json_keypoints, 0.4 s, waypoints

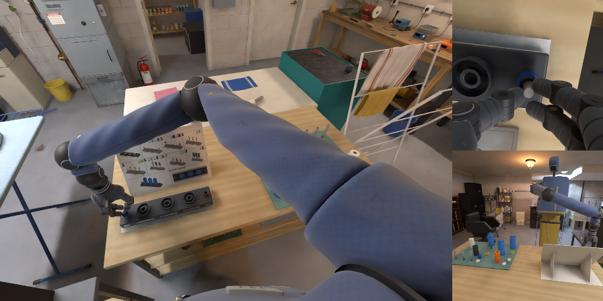R 571 378 84, 0 0 -100, -17 99 0, 3, tips 0 -14 177, 15 14 179, -15 9 177. Head -9 48. Camera 136 -12 878, 66 -11 -74, -16 -99 0
{"arm": {"points": [571.1, 378.6, 204.2, 573.0, 366.8, 84.2, 569.2, 389.7, 84.2], "thumb": [0.0, -14.0, 177.3], "index": [15.2, 14.4, 178.5], "middle": [-15.2, 8.9, 177.2]}, "head": [-0.161, 0.835]}

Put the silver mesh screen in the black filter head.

{"arm": {"points": [571.4, 378.5, 196.1, 573.2, 368.4, 76.1, 569.9, 388.2, 76.1], "thumb": [0.0, -10.0, 175.3], "index": [15.2, 9.1, 176.7], "middle": [-15.2, 9.5, 177.3]}, "head": [-0.160, 0.833]}
